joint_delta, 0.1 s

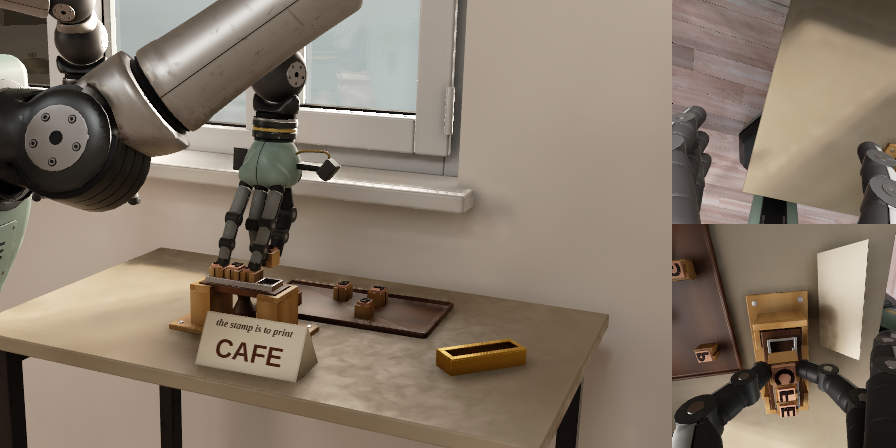R joints -21 128 27 126 -69 32 -20, 400 -335 123, -6 3 -100, -98 20 7, 20, tips 0 -20 144, 23 84 143, 0 18 146, -23 81 144. L joints 128 4 -117 86 -69 39 -100, 538 -1 151, 0 0 -100, 0 -100 0, 126, tips 0 76 145, 23 -74 147, 0 -74 147, -23 -74 147. Torso joints 567. Camera -778 -679 461, 95 20 -24, 22 -98 2

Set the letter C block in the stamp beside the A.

R495500500502503494505485t500515494i500504497m500478491r500500500
